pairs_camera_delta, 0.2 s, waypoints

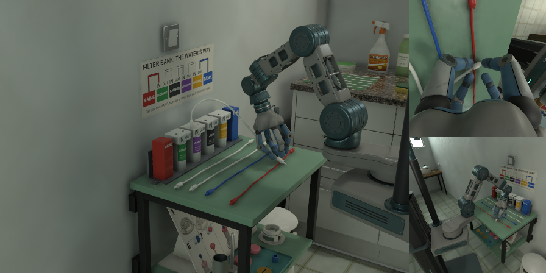R 265 57 1833, 34 93 11, 21 4 -98, 31, tips 0 -25 158, 25 0 158, 0 25 158, -25 0 158. Camera 719, 1 -94 -34

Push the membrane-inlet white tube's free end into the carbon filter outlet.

position x=+5 y=+14 z=+1 rotation rx=+0.2 ry=-0.1 rz=+0.5 grip=+1 thumb thumb_x=+0 thumb_y=-1 thumb_z=+0 index index_x=+0 index_y=+0 index_z=-1 middle middle_x=+0 middle_y=+0 middle_z=+0 ring ring_x=+0 ring_y=+0 ring_z=+0
